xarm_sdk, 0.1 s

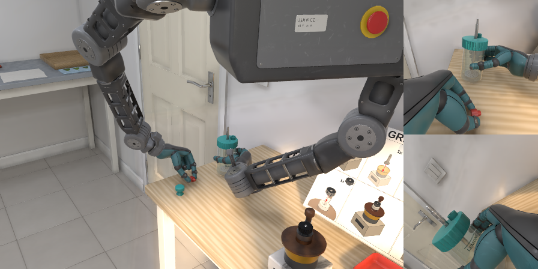R 449 7 68, 89 38 -24, 39 -92 1, 68, tips 15 5 124, 21 87 125, 4 89 125, -12 92 122. L 401 139 25, -49 -37 -79, -61 79 1, 5, tips 15 -32 125, 16 -60 126, 7 -45 63, -10 -43 56. Base. Camera -594 312 635, 89 -19 -41, -20 -98 1
right.set_servo_cartesian([449.0, 6.7, 67.9, 178.1, -76.3, 25.0])
right.set_gripper_position(606)
right.move_thumb(15.3, 4.8, 124.4)
right.move_index(21.1, 87.4, 125.1)
right.move_middle(4.3, 89.1, 125.4)
right.move_ring(-12.2, 92.1, 122.0)
left.set_servo_cartesian([400.8, 139.0, 25.4, 179.2, -37.7, -141.6])
left.set_gripper_position(48)
left.move_thumb(15.4, -31.8, 124.6)
left.move_index(15.7, -59.5, 125.9)
left.move_middle(6.8, -44.8, 63.1)
left.move_ring(-10.0, -42.8, 56.0)
base.move(0.0, 0.0, 0.0)

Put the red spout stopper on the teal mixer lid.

right.set_servo_cartesian([449.5, 5.6, 67.7, 178.4, -76.2, 24.2])
right.set_gripper_position(528)
right.move_thumb(15.3, 9.7, 124.4)
right.move_index(21.1, 83.1, 125.1)
right.move_middle(4.3, 84.1, 125.4)
right.move_ring(-12.2, 88.1, 122.0)
left.set_servo_cartesian([401.8, 135.1, 52.2, 177.3, -29.7, -138.3])
left.set_gripper_position(0)
left.move_thumb(16.7, -38.0, 123.4)
left.move_index(16.0, -52.5, 124.0)
left.move_middle(6.8, -44.6, 66.0)
left.move_ring(-10.0, -42.2, 58.6)
base.move(-0.1, 0.0, 0.0)
